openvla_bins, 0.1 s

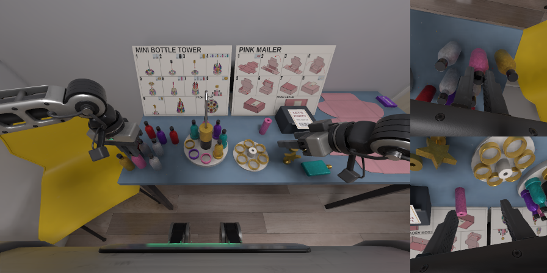R 267 10 427, -28 4 96, -89 36 -27, 61. L -234 51 439, 0 61 79, -100 -4 3, 15. Base. Head 0 53. Camera 490, 0 -61 -80

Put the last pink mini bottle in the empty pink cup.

128 128 128 128 128 128 141 129 117 114 128 128 128 22 128 128 128 128 128
